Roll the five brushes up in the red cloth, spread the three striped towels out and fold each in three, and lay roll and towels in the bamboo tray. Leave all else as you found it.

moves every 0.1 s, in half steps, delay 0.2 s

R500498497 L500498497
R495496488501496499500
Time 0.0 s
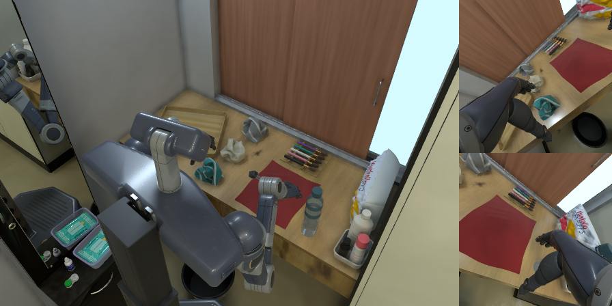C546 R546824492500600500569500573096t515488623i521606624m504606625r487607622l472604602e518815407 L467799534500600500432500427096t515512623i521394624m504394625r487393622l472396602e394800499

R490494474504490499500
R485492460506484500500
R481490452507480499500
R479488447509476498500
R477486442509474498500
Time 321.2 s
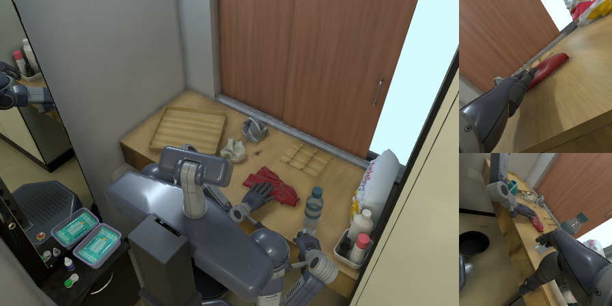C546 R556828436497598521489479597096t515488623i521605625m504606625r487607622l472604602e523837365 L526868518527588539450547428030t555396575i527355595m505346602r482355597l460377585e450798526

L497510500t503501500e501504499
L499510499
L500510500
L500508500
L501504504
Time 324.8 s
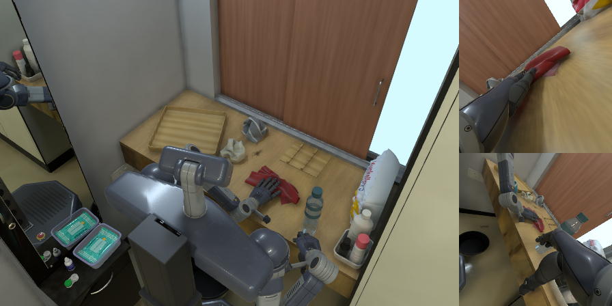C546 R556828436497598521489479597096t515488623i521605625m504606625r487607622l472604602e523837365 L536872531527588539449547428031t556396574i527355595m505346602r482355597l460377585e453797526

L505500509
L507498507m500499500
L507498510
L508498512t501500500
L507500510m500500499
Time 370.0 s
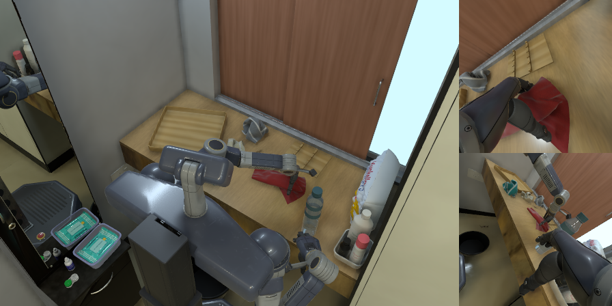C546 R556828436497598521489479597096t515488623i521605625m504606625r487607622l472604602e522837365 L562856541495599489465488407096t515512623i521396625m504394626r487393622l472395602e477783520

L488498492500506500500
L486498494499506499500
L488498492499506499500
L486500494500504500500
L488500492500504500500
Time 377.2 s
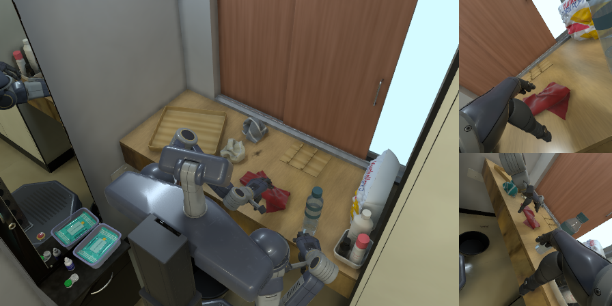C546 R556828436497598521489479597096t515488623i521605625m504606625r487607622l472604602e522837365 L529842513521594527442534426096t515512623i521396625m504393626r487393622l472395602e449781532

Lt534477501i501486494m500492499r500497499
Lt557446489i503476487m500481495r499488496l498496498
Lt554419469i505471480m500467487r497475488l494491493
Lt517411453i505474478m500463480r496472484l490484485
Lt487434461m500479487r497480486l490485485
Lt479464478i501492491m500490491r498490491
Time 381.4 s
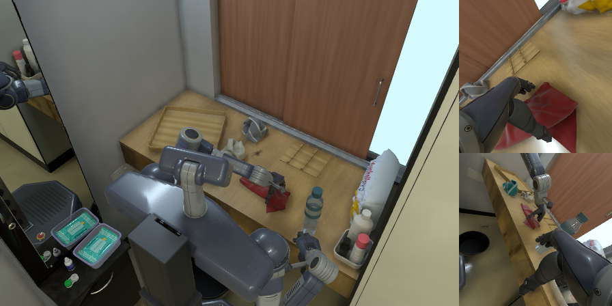C546 R556828436497598521489479597096t515488623i521605625m504606625r487607622l472604602e523837365 L543856528500600500436500423096t515512623i521394624m504394625r487393622l472395602e454780531

Lm500502500
Ll500501501
L497498500t500497501i500503501m500503500r500503500l500501501
L496498498t500494501i500504501m500502500l500502501
Lt500498500i500502500m500502500l500501500
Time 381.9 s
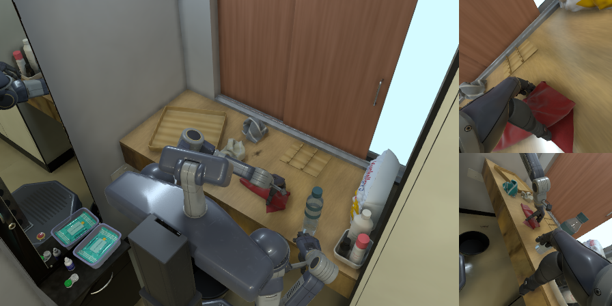C546 R556828436497598521489479597096t515488623i521605625m504606625r487607622l472604602e522837365 L544858528500600500436499423096t515510624i521396625m504396625r487396622l472397603e455780530

Lt500495501i500502500r500505500l500504502
Lt500499500i500502500m500504501r500503500l500499500
Lt500495501m500502500r500505500l500504503
L497500497t500491501i500504501m500503500
Lt500487501i500506501m500503500r500503500
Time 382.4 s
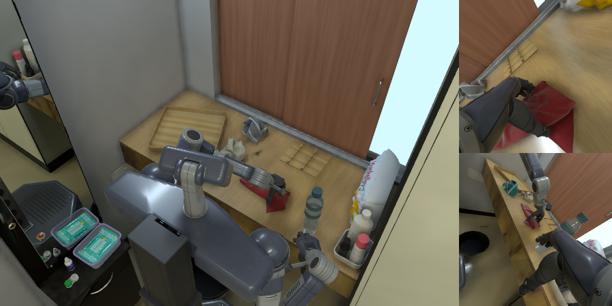C546 R556828436497598521489479597096t515488623i521605625m504606625r487607622l472604602e522837365 L543858528500600500436500423089t515504625i521401626m504400626r488401622l472399604e455780530

Lm500503500r500502500l500502501
Lt500492500i500505500m500503500r500502500
Lt500494500i500504500m500503500r500503500l500501501
Lt500495500i500504500m500504500r500504500l500502501
Lt500494500i500504500m500504500r500504500l500503501
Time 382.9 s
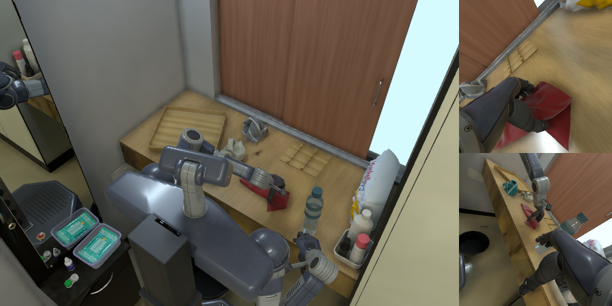C546 R556828436497598521489479597096t515488623i521605625m504606625r487607622l472604602e522837365 L543858527500600499436499423072t515492626i521407627m504404625r488405622l472405607e455780531

L496500498t500495499m500504500r500504500
Lt500495499i500503500m500503500r500503500l500503501
L497500497t500495499i500504500m500504500r500504500l500503501
Li500505499m500505500r500506500l500506501
Lt500499499i500503499
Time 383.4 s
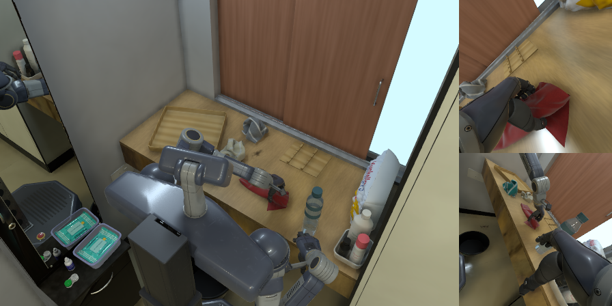C546 R556828436497598521489479597096t515488623i521605625m504606625r487607622l472604602e522837365 L543858527500600499436499423060t515486625i521413626m504409625r488410622l472409608e455780531

Lt500504500i500500499m500501500r500502500l500501500
L497498497t500508500i500496500r500498500l500497500
Lt500509500i500496500m500498500r500496500l500495499
Lm500499500
hold
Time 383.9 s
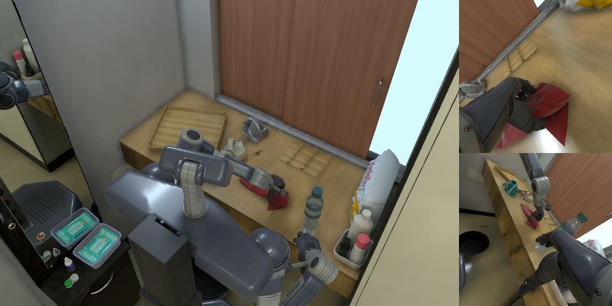C546 R556828436497598521489479597096t515488623i521605625m504606625r487607622l472604602e522837365 L543858527500600500436499423061t515489625i521414626m504413625r488414622l472412609e455780531

Lt500496500i500501500m500501500r500506500l500504500
Lt500490500i500504500m500502500l500503499
Lt500486500i500506500m500504500
Lt500487499i500507500m500504500r500503500l499500498
L497500497t500489499i500507500m500506500r500505500l499502499
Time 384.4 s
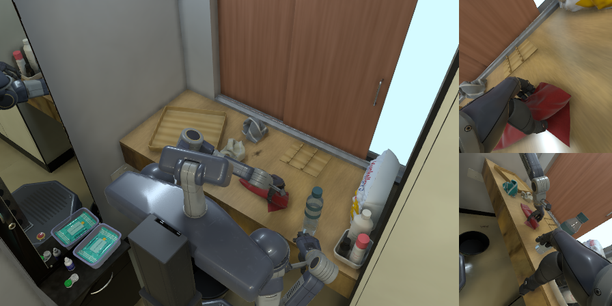C546 R556828436497598521489479597096t515488623i521605625m504606625r487607622l472604602e522837365 L543858527500600500436500423059t515488625i521415626m504413625r488416622l473417611e455780531

Lt500493499r500507500l500504500
Lt500491498i500507499m500505499l500505500
L496500498t500493499i500506499r500504500
Lt500489498i500507499m500504499r500502499l500502500
L497500497t500488499i500507500m500504500l500501500
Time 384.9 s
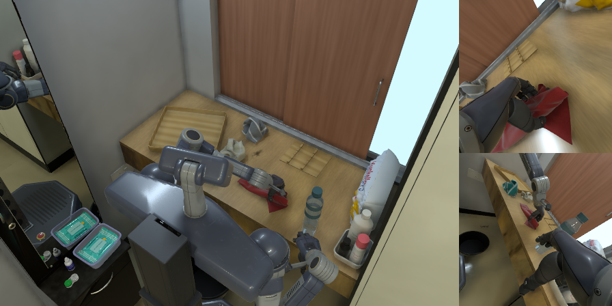C546 R556828436497598521489479597096t515488623i521605625m504606625r487607622l472604602e522837365 L543858527500600500436500423049t515483624i521419625m504419625r487419622l472421609e455780531

L497500497l500501500
Lt500487499m500504500r500502500
Lt501487498i499507499m500505499r500502500l500502500
Lt501486498i499507499
L496500498r500502500
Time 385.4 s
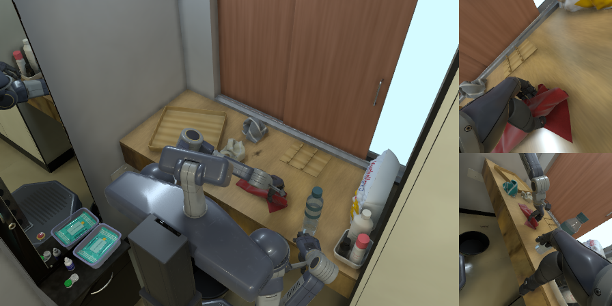C546 R556828436497598521489479597096t515488623i521605625m504606625r487607622l472604602e522837365 L542858526500600500436500423048t515483625i521421626m504420625r487419621l472423609e455780531

hold
Li500507500
Lt500493499i500506500m500505500r500502500l500504500
Lt500494499
L497498497t500494499i500505499m500505500l500505500
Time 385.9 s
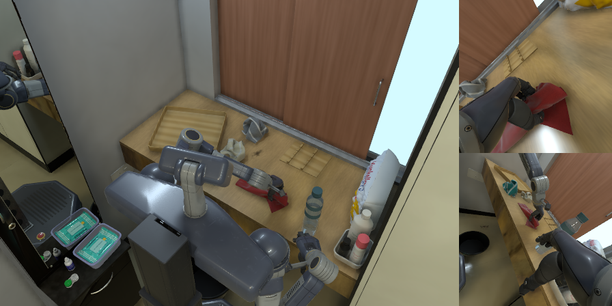C546 R556828436497598521489479597096t515488623i521605625m504606625r487607622l472604602e522837365 L542858526500600500436499423032t516472623i520426625m504424624r487420622l472424609e454780531

Lt500494499i500505499m500504500r500502500l500504500
L497500497t500494498l501504500
Lt500494499i500504500m500504500l501504500
Lt500494498i500504499r500502500
L497498497m500504499
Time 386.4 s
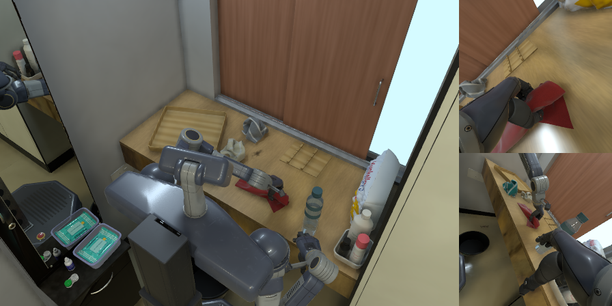C546 R556828436497598521489479597096t515488623i521605625m504606625r487607622l472604602e522837365 L542858526500600500436500423022t516468623i520433624m504429625r487423622l472430609e454780531

Lt499495499i500503500l500503500
Lt499499500i500500501m500502499r500501500
Lt499500500m500501500
L497500497t499499500m500502500l501502500
Lr500501500l501502500
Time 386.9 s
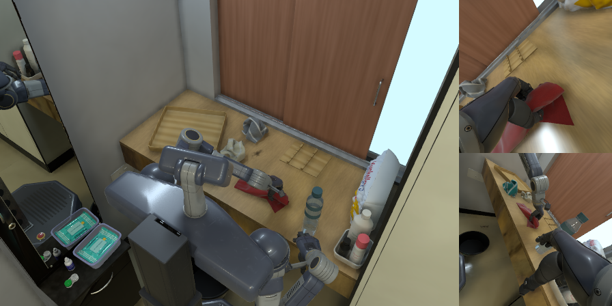C546 R556828436497598521489479597096t515488623i521605625m504606625r487607622l472604602e522837365 L542858526500600500436500423022t516469623i520433625m504431625r487425622l472432609e454780531

hold
Lt499497500l500502500
Li500502499r500501500
Lm500502500
hold
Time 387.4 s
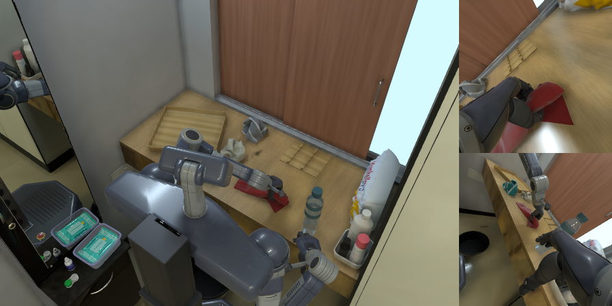C546 R556828436497598521489479597096t515488623i521605625m504606625r487607622l472604602e522837365 L542858525500600500436500423022t516470624i520433625m504432625r487426622l472433609e454780531

Lr500501500
Lt499496499l501502500
hold
Lr500501500
hold
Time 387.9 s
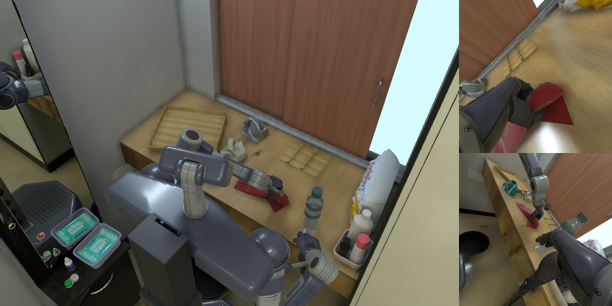C546 R556828436497598521489479597096t515488623i521605625m504606625r487607622l472604602e522837365 L542858525500600500436500423021t516470624i520434625m504433625r487427622l472434609e454780531

hold
hold
Lr500501500
hold
hold
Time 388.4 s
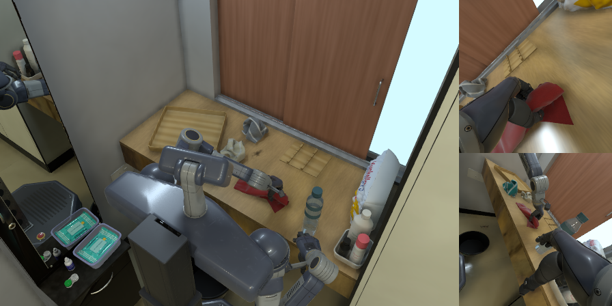C546 R556828436497598521489479597096t515488623i521605625m504606625r487607622l472604602e522837365 L542858525500600500436500423021t516470624i520434625m504433625r487428622l472434609e454780531

hold
Lr500501500
hold
hold
Lr500501500
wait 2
Lr500501500
